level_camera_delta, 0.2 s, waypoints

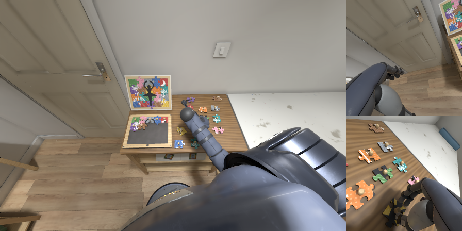R 164 655 382, 0 100 0, 96 0 28, 21, tips 15 29 124, 24 65 125, 7 65 125, -10 41 66, -21 39 59. L -451 313 42, 0 100 0, 44 0 -90, 96, tips 15 12 123, 21 -106 124, 4 -106 125, -13 -107 122, -28 -104 102. Base. Head -26 54. Camera 698, 0 81 59, 100 0 0

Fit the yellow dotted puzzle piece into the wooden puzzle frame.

R500515499500500500494t500504500i500495500m500496500r499500500l500500500 L500500500 B500500500
